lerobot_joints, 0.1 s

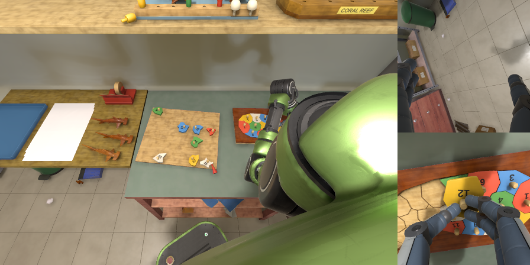R joints 53 20 93 -36 -99 -118, 339 -659 97, 1 5 -100, 59 81 5, 4, tips 0 -13 146, 12 10 147, -12 7 146. L joints 85 -12 113 0 -108 -64, 188 525 3, 59 14 -79, -72 -36 -60, 126, tips 0 75 145, 12 -74 147, -12 -74 147. Torso joints 625. Base. Head -32 56. Camera 92 -39 819, 47 -30 -83, -53 -85 0
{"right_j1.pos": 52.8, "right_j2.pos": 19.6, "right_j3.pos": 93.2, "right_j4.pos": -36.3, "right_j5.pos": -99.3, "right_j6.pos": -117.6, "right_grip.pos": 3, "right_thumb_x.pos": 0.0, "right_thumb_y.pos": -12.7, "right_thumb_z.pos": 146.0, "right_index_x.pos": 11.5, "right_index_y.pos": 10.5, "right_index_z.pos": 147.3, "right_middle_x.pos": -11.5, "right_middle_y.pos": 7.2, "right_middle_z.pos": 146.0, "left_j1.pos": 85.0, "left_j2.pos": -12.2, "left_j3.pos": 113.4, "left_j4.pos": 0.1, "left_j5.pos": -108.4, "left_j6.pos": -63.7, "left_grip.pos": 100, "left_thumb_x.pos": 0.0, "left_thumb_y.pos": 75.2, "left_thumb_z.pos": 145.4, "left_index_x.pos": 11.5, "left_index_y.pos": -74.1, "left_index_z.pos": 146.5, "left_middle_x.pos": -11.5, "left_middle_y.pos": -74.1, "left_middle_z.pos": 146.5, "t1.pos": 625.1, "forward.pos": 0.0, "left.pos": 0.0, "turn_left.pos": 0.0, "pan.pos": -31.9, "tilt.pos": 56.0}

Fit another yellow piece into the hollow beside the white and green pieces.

{"right_j1.pos": 58.7, "right_j2.pos": 21.7, "right_j3.pos": 87.3, "right_j4.pos": -32.1, "right_j5.pos": -88.1, "right_j6.pos": -126.1, "right_grip.pos": 0, "right_thumb_x.pos": 0.0, "right_thumb_y.pos": -10.8, "right_thumb_z.pos": 145.4, "right_index_x.pos": 11.5, "right_index_y.pos": 6.2, "right_index_z.pos": 145.8, "right_middle_x.pos": -11.5, "right_middle_y.pos": 7.5, "right_middle_z.pos": 145.9, "left_j1.pos": 84.9, "left_j2.pos": -12.2, "left_j3.pos": 113.4, "left_j4.pos": 0.1, "left_j5.pos": -108.4, "left_j6.pos": -63.5, "left_grip.pos": 100, "left_thumb_x.pos": 0.0, "left_thumb_y.pos": 75.2, "left_thumb_z.pos": 145.4, "left_index_x.pos": 11.5, "left_index_y.pos": -74.1, "left_index_z.pos": 146.5, "left_middle_x.pos": -11.5, "left_middle_y.pos": -74.1, "left_middle_z.pos": 146.5, "t1.pos": 625.1, "forward.pos": 0.0, "left.pos": 0.1, "turn_left.pos": 0.0, "pan.pos": -31.9, "tilt.pos": 56.0}
